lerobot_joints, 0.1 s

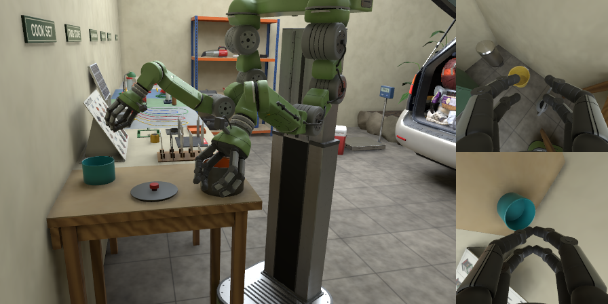R joints 16 -17 57 84 149 102 122, 581 -342 208, 62 -17 -77, 78 23 58, 0, tips 18 -4 146, 18 8 147, -18 7 146, -18 -5 146. L joints 12 -24 71 69 154 88 -116, 608 309 199, 66 14 -74, 20 -98 0, 40, tips 18 28 146, 18 -28 146, -18 -28 146, -18 28 146. Torso joints 799. Base. Camera 1056 909 516, -61 -73 -30, -77 63 2
{"right_j1.pos": 16.3, "right_j2.pos": -17.2, "right_j3.pos": 57.3, "right_j4.pos": 84.3, "right_j5.pos": 148.8, "right_j6.pos": 101.7, "right_j7.pos": 122.3, "right_grip.pos": 0, "right_thumb_x.pos": 18.4, "right_thumb_y.pos": -4.3, "right_thumb_z.pos": 146.3, "right_index_x.pos": 18.4, "right_index_y.pos": 8.4, "right_index_z.pos": 146.6, "right_middle_x.pos": -18.4, "right_middle_y.pos": 7.5, "right_middle_z.pos": 146.2, "right_ring_x.pos": -18.4, "right_ring_y.pos": -5.2, "right_ring_z.pos": 146.2, "left_j1.pos": 12.1, "left_j2.pos": -23.5, "left_j3.pos": 70.7, "left_j4.pos": 69.3, "left_j5.pos": 154.4, "left_j6.pos": 88.4, "left_j7.pos": -116.2, "left_grip.pos": 31, "left_thumb_x.pos": 18.4, "left_thumb_y.pos": 28.0, "left_thumb_z.pos": 146.2, "left_index_x.pos": 18.4, "left_index_y.pos": -27.5, "left_index_z.pos": 146.4, "left_middle_x.pos": -18.4, "left_middle_y.pos": -27.6, "left_middle_z.pos": 146.4, "left_ring_x.pos": -18.4, "left_ring_y.pos": 27.6, "left_ring_z.pos": 146.4, "t1.pos": 799.2, "forward.pos": 0.0, "left.pos": 0.0, "turn_left.pos": 0.0}

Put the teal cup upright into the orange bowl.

{"right_j1.pos": 16.2, "right_j2.pos": -17.6, "right_j3.pos": 57.7, "right_j4.pos": 83.8, "right_j5.pos": 149.0, "right_j6.pos": 101.2, "right_j7.pos": 122.6, "right_grip.pos": 0, "right_thumb_x.pos": 18.4, "right_thumb_y.pos": -2.2, "right_thumb_z.pos": 144.4, "right_index_x.pos": 18.4, "right_index_y.pos": 4.4, "right_index_z.pos": 144.6, "right_middle_x.pos": -18.4, "right_middle_y.pos": 3.5, "right_middle_z.pos": 144.4, "right_ring_x.pos": -18.4, "right_ring_y.pos": -1.0, "right_ring_z.pos": 144.3, "left_j1.pos": 12.1, "left_j2.pos": -23.3, "left_j3.pos": 70.1, "left_j4.pos": 69.6, "left_j5.pos": 154.4, "left_j6.pos": 88.3, "left_j7.pos": -116.2, "left_grip.pos": 31, "left_thumb_x.pos": 18.4, "left_thumb_y.pos": 28.2, "left_thumb_z.pos": 146.3, "left_index_x.pos": 18.4, "left_index_y.pos": -27.5, "left_index_z.pos": 146.5, "left_middle_x.pos": -18.4, "left_middle_y.pos": -27.5, "left_middle_z.pos": 146.5, "left_ring_x.pos": -18.4, "left_ring_y.pos": 27.6, "left_ring_z.pos": 146.5, "t1.pos": 798.0, "forward.pos": 0.0, "left.pos": 0.0, "turn_left.pos": 0.0}
